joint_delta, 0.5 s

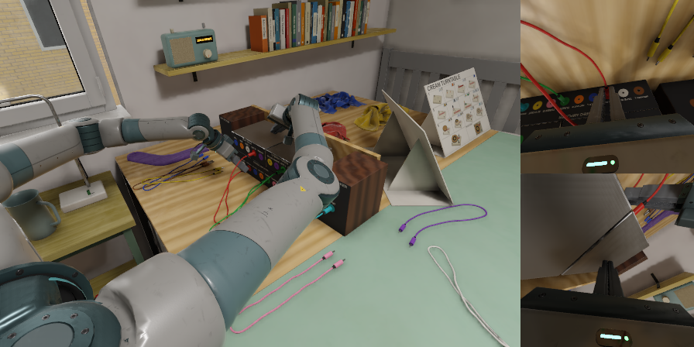R joints 78 4 -59 41 85 -49 9, 919 86 179, 48 68 -56, -41 73 54, 1. L joints 79 35 -86 85 62 -57 34, 814 171 46, 53 -21 -82, 36 93 0, 10. Torso joints 667. Base. Camera 89 -425 595, 69 49 -53, 55 -83 -7

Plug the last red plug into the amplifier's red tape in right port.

R499484498462507488481506 L500478504457511509475490 T499 B500500500
